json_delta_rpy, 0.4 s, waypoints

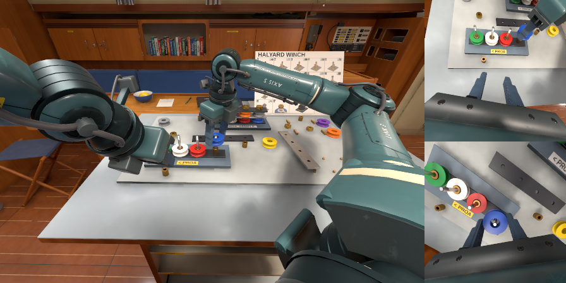R 435 -354 87, 13 2 -99, 12 -99 0, 49. L 384 -155 137, 35 -47 -81, -81 -59 0, 38. Base. Head -40 33. Camera 98 -57 368, 64 -54 -55, -64 -77 0

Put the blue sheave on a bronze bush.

{"right": {"position": {"x": -0.1, "y": 0.1, "z": -34.1}, "rotation": {"roll": 0.0, "pitch": -0.1, "yaw": 0.0}, "grip": 0.35}, "left": {"position": {"x": -0.1, "y": 0.0, "z": 0.0}}, "base": {"forward": -0.1, "left": 0.1, "turn_left": 0.0}}
